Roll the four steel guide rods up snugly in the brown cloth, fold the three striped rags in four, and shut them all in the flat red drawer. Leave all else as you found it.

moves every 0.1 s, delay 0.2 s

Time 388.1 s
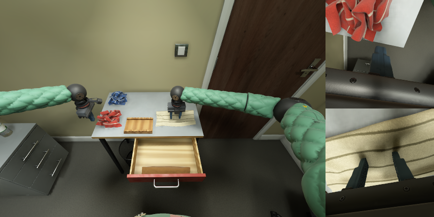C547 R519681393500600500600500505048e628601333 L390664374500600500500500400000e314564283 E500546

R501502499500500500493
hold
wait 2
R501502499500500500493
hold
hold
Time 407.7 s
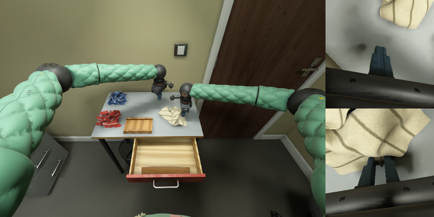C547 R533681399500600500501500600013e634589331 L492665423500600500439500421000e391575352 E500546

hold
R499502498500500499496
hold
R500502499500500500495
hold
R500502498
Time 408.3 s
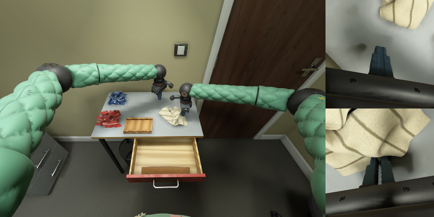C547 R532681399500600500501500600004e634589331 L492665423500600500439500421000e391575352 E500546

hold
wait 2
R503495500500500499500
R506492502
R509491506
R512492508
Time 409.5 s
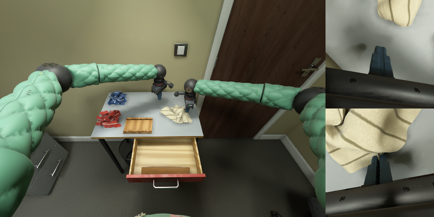C547 R541676404501600500501500600004e637586329 L491665423500600500439500421000e391575352 E500546

R513496511
R513498511500500500500
R513498511
R513498510e495499504
R512497509
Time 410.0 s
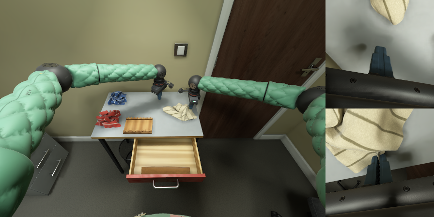C547 R548675411501600500501500600004e639585328 L491665423500600500439500421000e391575352 E500546

R506497505
hold
R499498500
hold
L502498499500500499512
L513500500500499497500
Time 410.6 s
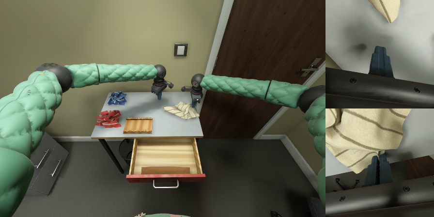C547 R552675413501600500501500600004e639584328 L491665423500600500439500421000e391575352 E500546

L524502502500497495522
L530502503500496494500
L531502504500496493512
L531502503500497493500e526514505
L530503503500497494500e528513505
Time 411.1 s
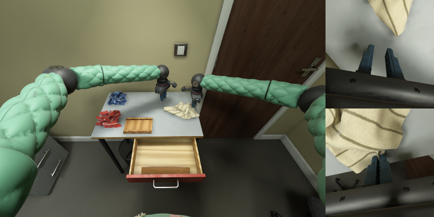C547 R552675413501600500501500600004e639584328 L502666424507600500442504419034e398580353 E500546

L528503501501498496500e527512504
L523505500e528512504
L522505499e529511504
L522506499e531511504
L522506499
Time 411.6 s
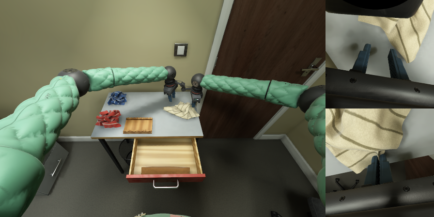C547 R551674413501600500501500600004e639584328 L517669425514599500445508417036e408583355 E500546

L521506500
L512503499
L504499499
hold
hold
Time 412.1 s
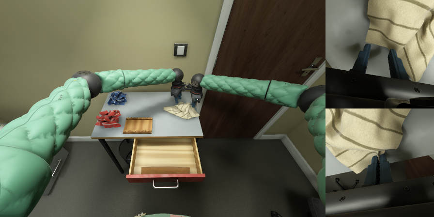C547 R551674413501600500501500600004e639584328 L526672425514599500445508417036e416585356 E500546

L501501501500500500488
L504504503500500500476
R500499499 L505505503
L504504504500499500489
L504504503
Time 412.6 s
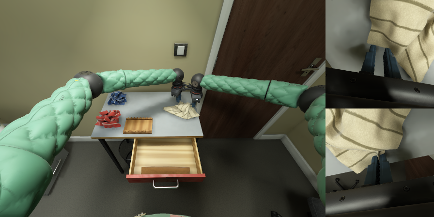C547 R551674413501600500501500600004e639584328 L528674427514599500445508417012e419586356 E500546

L505505503
L503506503500500500500
L502506502
L502507501
L503506501
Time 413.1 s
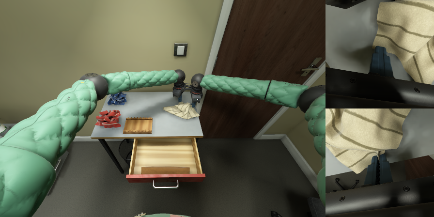C547 R551674413501600500501500600004e639584328 L530677429514599500446507416000e423589356 E500546

L501503500
hold
hold
L499498499
hold
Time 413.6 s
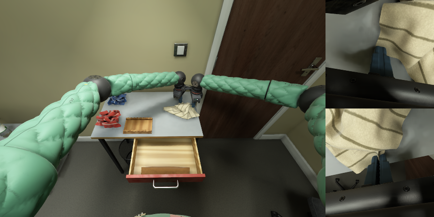C547 R551674413501600500501500600004e639584328 L531680430514599500446507416000e425590356 E500546

L500499499
L500500499
L499500499
L499500499
L499501499
L498500499
L494500501500497500500
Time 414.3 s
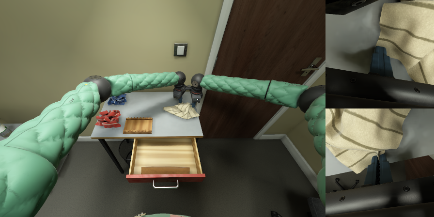C547 R551674413501600500501500600004e639584328 L531681430514599500446507416000e425591356 E500546

L489501504500495500500
L486501505500494500500
L486501505500493500500
L487502505500493500500
L486502505500493500500
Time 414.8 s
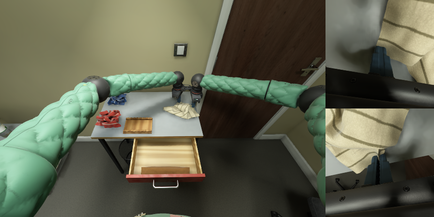C547 R551674414501600500501500600004e639584329 L527681432514599501452507412000e422591356 E500546

L486502505500493500500
L486502505501493500500
L485502504501493500500
L485502504500493500500
L486502505500493500500
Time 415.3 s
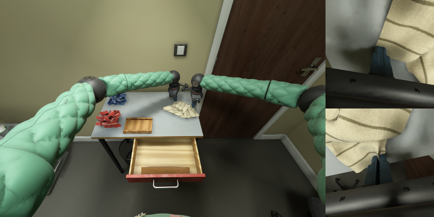C547 R551674414501600500501500600004e639584329 L521681435514599503464508407000e418591355 E500546

L485502505500493500500
L485503505500493500500
L486503504500494500500
L491502502
hold
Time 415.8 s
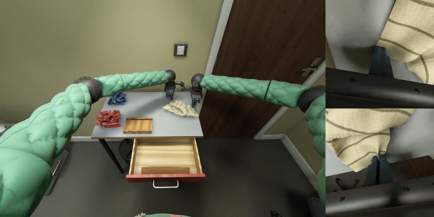C547 R551674414501600500501500600004e639584329 L514681439514599504476508403000e414591355 E500546

L498503499
hold
L499498498
L499497498498500502500
L498496498496499504512
L499494496497499505500
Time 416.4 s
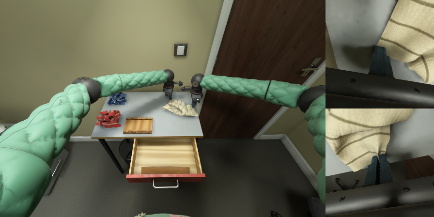C547 R551675414501600500501500600004e639584329 L513680439513599504477507403000e415591355 E500546

L498493493499500505524
L497494491500500505500
L497495491500500504513
L498496492500500504500
L497496493500500504500
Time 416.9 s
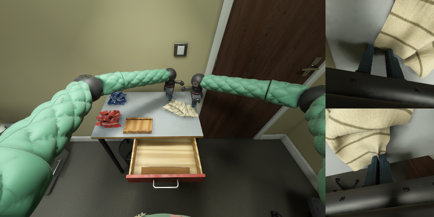C547 R551674413501600500501500600004e639584328 L512679436504600501478502402034e416588355 E500546

L498497495500500503500
hold
hold
hold
L505499498499505500500
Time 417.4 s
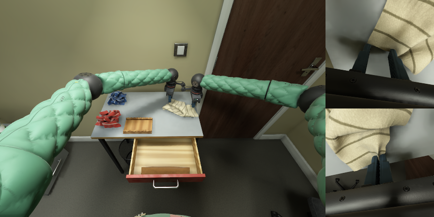C547 R551674413501600500501500600004e639584328 L511678434500600501478500402036e417587356 E500546

L510500498499510500500
L509503498500508500500
L503506498
L499504498
hold
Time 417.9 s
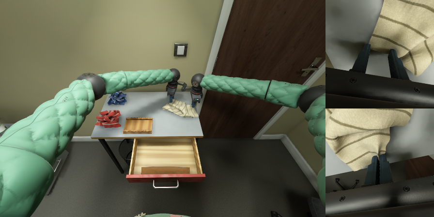C547 R551674413501600500501500600004e639584328 L515679434499600500468500405036e420588356 E500546

hold
hold
L500499499
L500500499
L499502499
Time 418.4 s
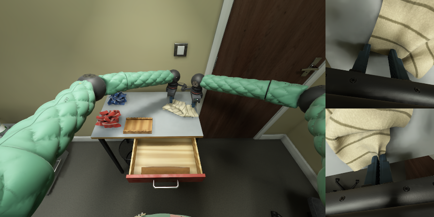C547 R551674413501600500501500600004e639584328 L515680434500600500469500405036e420589356 E500546

L499502499
hold
hold
L499502499
hold
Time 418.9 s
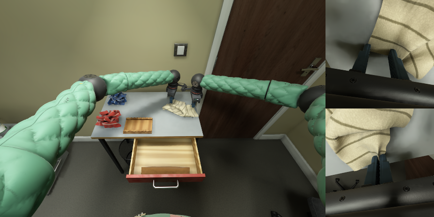C547 R551674414501600500501500600004e639584329 L515680434500600499469499405036e421589356 E500546

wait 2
L499502499499500500500
L499502499498500500500
hold
L499502499500500500500
hold
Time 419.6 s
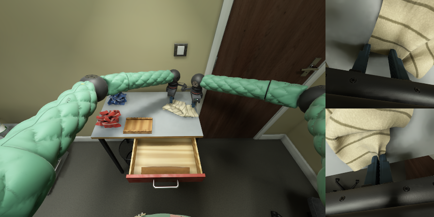C547 R551674414501600500501500600004e639584329 L515681434499600497468497405036e422590356 E500546

hold
L499501499
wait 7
L499501499500500500492
L499502499
hold
hold
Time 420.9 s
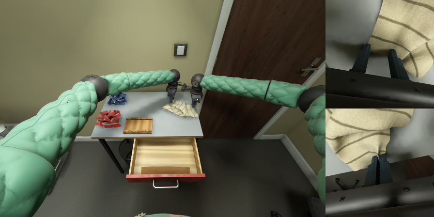C547 R551674414501600500501500600004e639584329 L515681434499600496468496405035e422590356 E500546

hold
L499501499
L499501499501499500495
L499502499
L499502499501500500500
hold
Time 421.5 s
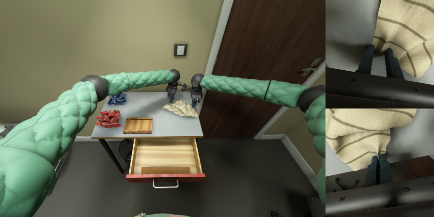C547 R551674414501600500501500600004e639584329 L515681434499600496469496405024e422590356 E500546

L499501499501500500494
hold
L499502500
hold
L499501499501500500494
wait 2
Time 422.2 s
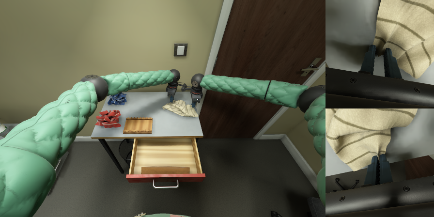C547 R551674414501600500501500600004e639584329 L515681435499600496469496405013e422590356 E500546

L499502499
L499502499500500500496
hold
L499501500501500500500
hold
L499502500501500500495
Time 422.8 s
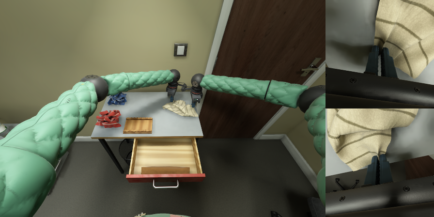C547 R551674414501600500501500600004e639584329 L515681434499600496469496405007e422590356 E500546

L499502499
hold
L499501499
hold
L499502499
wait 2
R499495501 L496495498502497500500
R499492503 L493489497502494500500
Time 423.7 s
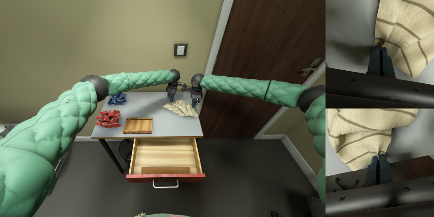C547 R551674414501600500501500600004e639584329 L515681435499600496469496405003e422590356 E500546

R499490504500500501500 L491484497503493499500
R499489504 L491481496502493499500
R499484504 L487476494501493500500
R498478505 L484473492501493500500
R498476505 L482472492500493500500e485489499
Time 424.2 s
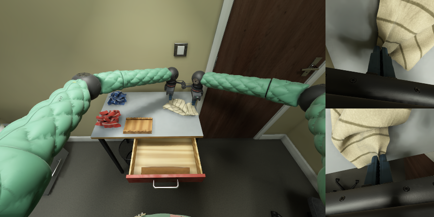C547 R551669416500600500501500600004e639582329 L510673432500600500481500402002e413586355 E500546

R497475506 L481471492500492500500e486488500
R498475506 L481471492499492500500e487491499
R498475506 L482472492499492500500e487492498
R498473504 L485471493e489490498
R498469503 L488468493500497500500e493489500
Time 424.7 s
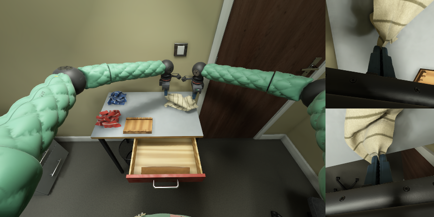C547 R551657420500600500501500600004e639577330 L501658429500600500495500400002e400578354 E500546

R498467503 L490467493500498500500e493490499
R498468503 L489468493500498500500e493490499
R498468503 L488469493e493489499
R498467503 L489467493500499500500e495488500
R498469501 L491470494e497490500
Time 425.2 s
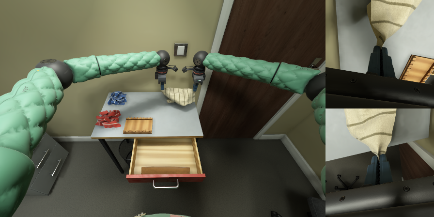C547 R550642422500600500501500600004e639571331 L496643426500600501499501400002e393571353 E500546

R498468500 L493468495
R498470498 L494469495
R497469499e492490507 L494470495
R497469499e492488507 L494470495
R497472498e493490506 L495472495
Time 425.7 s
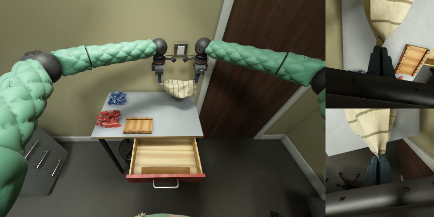C547 R550625422500600500501500600004e639563332 L492626423500600501499501400002e386562352 E500546

R498482498 L496482496
R499493499
hold
hold
hold
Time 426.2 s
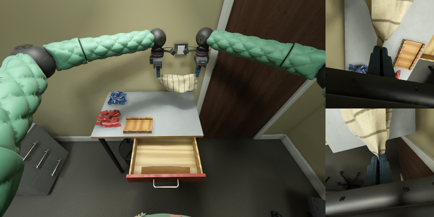C547 R549617423500600500501500600004e640558332 L491618422500600501499501400002e385558351 E500546

L499498498
R498497498
L499497498
L499498498
hold
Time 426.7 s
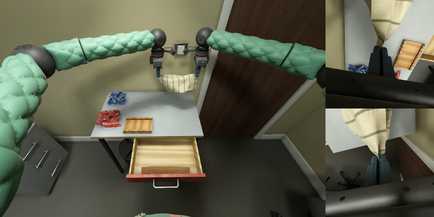C547 R549617422500600500501500600004e639558332 L491617422500600501499501400002e385558351 E500546

hold
hold
R499498498
hold
hold
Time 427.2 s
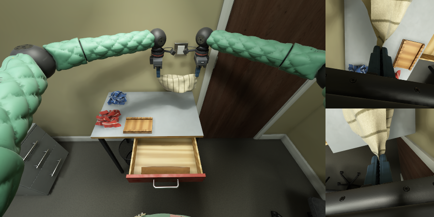C547 R549617422500600500501500600004e640558332 L491618422500600501499501400002e385558351 E500546

hold
hold
hold
hold
hold
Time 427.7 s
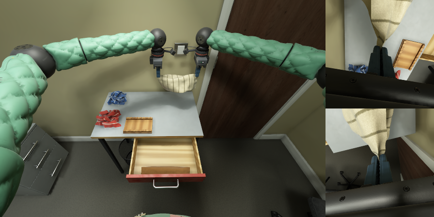C547 R549617422500600500501500600004e640558332 L491618422500600501499501400002e385558351 E500546

hold
hold
R499515494 L498514495499499499500e506511502
R500532488 L497529490e504517501
R500538482 L497535484
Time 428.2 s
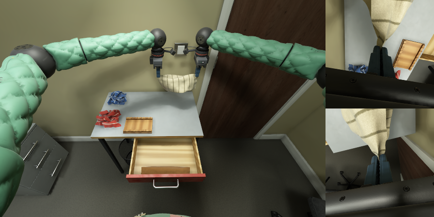C547 R549619422500600500501500600004e640559332 L490620422500600500500500400002e384559351 E500546

R500533478 L498531479
R500530475500499500500 L499530475
R500529474 L499529474
R500530473 L499531472e498518497
R500531471 L498531471
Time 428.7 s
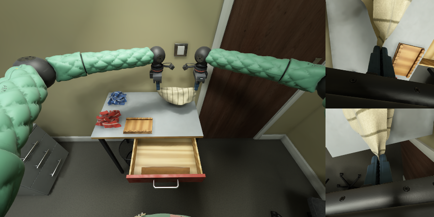C547 R550639410500600500500500600004e645569327 L490639411500600500500500400002e380569348 E500546

R500530470 L499531470
R500530470 L499530470
R500529470e504512494 L499528470
R499526470e503510495 L499526470
R499523471e503513494 L499525470
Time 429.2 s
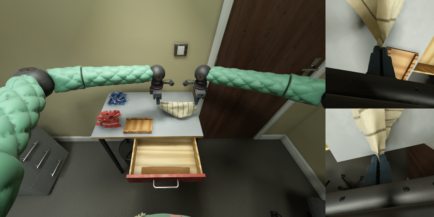C547 R550656395500600500500500600004e650576321 L490655396501600500500500400002e375577345 E500546

R499524469 L500524470
R500521471 L500521471
R499518472 L499518472e500511497
R499516473 L499516473
R500515473 L499515474
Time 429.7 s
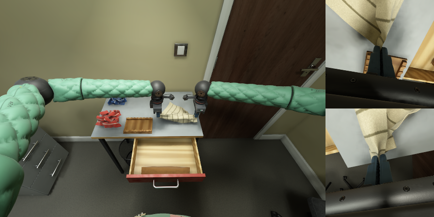C547 R550668380500600500500500600004e654581316 L490668381500600500500500400002e372584342 E500546

R499515473 L499516473
R499512478 L499513477
R499507486 L500507486
L500502494
R499499499
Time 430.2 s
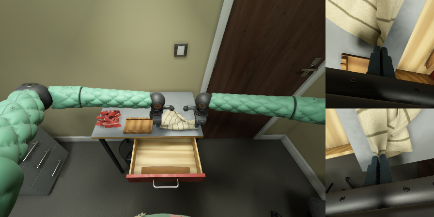C547 R550676369500600500500500600004e657585312 L490676370501600500500500400002e371589340 E500546

hold
hold
hold
R500498499 L499499499
hold
hold
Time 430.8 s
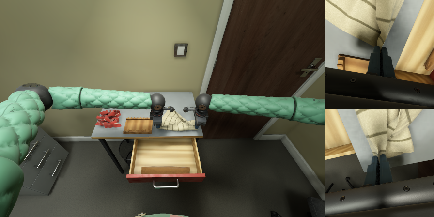C547 R550676369500600500500500600004e657585312 L490676369501600500500500400002e371589340 E500546

R499499500
hold
hold
hold
hold
L506491507
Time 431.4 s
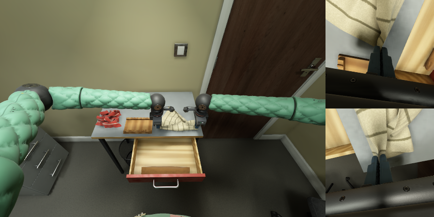C547 R550676369500600500500500600004e657585312 L490676369501600500500500400002e371589340 E500546

L512483514
L515479517500500501500
L514481517
L520486519e525494514
L525492523
